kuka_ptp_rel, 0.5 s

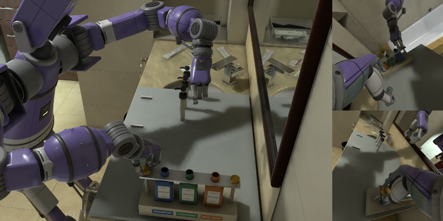R joints 124 48 -102 110 103 -47 -19, 470 -63 178, 0 -1 -100, 24 97 -1, 18, tips 14 29 124, 24 62 126, 6 62 126, -10 40 60. L joints 130 60 -92 95 118 -68 -37, 519 204 277, 0 0 -100, -35 94 1, 32, tips 16 -15 109, 16 -79 109, 6 -44 74, -10 -40 66. Torso joints 411. Base. Camera 826 -669 921, -34 72 -60, 90 43 0

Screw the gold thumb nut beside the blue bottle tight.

R: PTP_REL {A1 2.91, A2 -1.30, A3 -2.98, A4 13.52, A5 -39.23, A6 -10.05, A7 69.53}
R: GRIP(3.6)
R: SET_thumb({thumb_x 1.2, thumb_y 0.9, thumb_z -0.5})
R: SET_ring({ring_x 0.0, ring_y 1.1, ring_z -2.4})
L: PTP_REL {A1 -0.05, A2 0.02, A3 -0.03, A4 0.05, A5 -0.02, A6 0.05, A7 0.01}
L: GRIP(32.2)
